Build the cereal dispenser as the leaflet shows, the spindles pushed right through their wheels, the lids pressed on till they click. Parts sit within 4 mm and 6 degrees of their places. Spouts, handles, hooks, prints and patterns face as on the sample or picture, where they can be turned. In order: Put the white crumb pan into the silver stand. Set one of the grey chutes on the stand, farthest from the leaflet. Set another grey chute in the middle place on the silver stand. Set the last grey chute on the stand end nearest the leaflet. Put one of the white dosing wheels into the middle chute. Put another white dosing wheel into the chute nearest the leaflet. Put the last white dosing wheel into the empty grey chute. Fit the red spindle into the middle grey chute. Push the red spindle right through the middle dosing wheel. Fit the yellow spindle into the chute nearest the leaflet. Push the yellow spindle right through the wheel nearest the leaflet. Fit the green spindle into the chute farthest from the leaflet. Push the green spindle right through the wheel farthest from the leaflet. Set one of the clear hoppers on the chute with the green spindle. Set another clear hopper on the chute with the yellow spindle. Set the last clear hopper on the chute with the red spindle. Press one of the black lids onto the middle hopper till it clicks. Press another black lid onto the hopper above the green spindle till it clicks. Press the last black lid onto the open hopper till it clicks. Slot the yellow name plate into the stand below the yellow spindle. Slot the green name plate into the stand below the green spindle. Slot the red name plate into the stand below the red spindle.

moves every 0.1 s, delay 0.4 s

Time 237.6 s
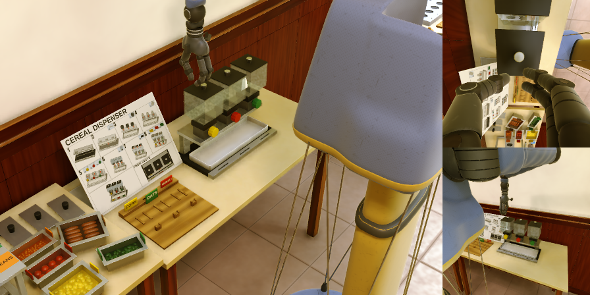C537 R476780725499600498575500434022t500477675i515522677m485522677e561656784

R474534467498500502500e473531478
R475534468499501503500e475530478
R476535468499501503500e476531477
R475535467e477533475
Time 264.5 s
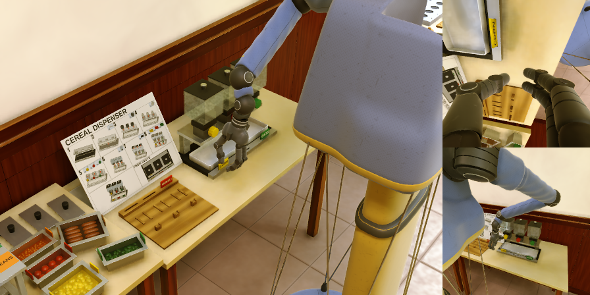C537 R505853692477597492576513436025t500476676i515523678m485523678e577724784

R444501497499502497500
R444503499499501497500
R446504499499501497500e465499469
R455508499499501498500
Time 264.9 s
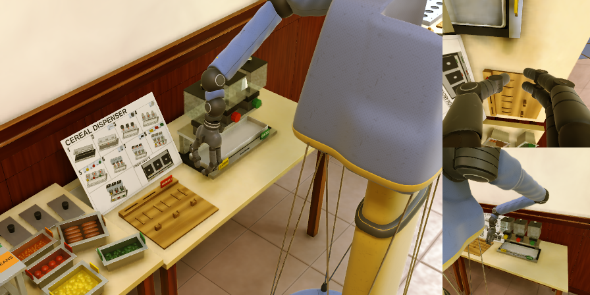C537 R482854688482598490575507434025t500476676i515523678m485523678e559724774

R466512499500501499500
R483512500500501500500
R493506500
hold
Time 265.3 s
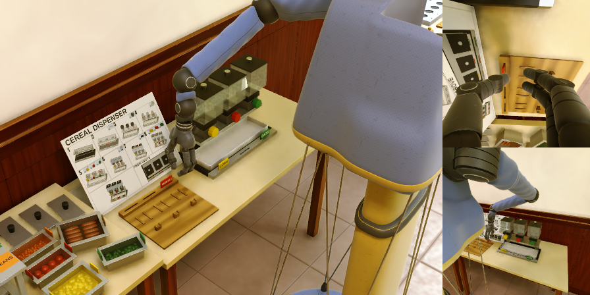C537 R459856687487598488574501433025t500476676i515523678m485523678e544724761

hold
hold
R500508499t500505500i500495500m500496500
R501516499
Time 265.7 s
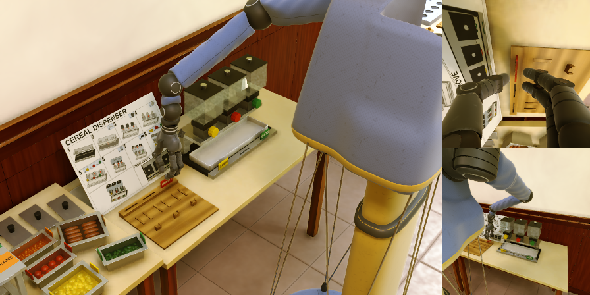C537 R449860687489598487573499432025t500476676i515523678m485523678e539726754

R501520499i500495500m500496500
R501517499t500505500i500495500m500495500
R501512499t500505500i500495500
R501506499501499500500i500495500m500495500
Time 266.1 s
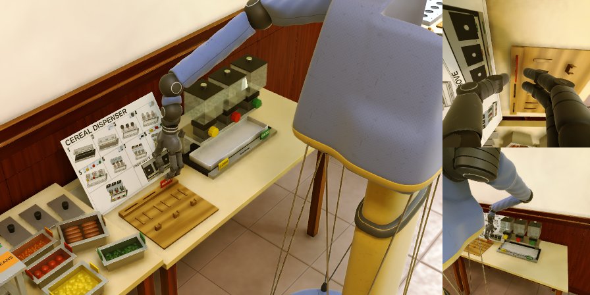C537 R449860687488598487573500432025t500476676i515523678m485523678e539727754

Rt500505500i500494500m500495500
Rt500505500i500495500m500495500
R500499499i500494500m500495500
Rt500499500i500499500m500495500
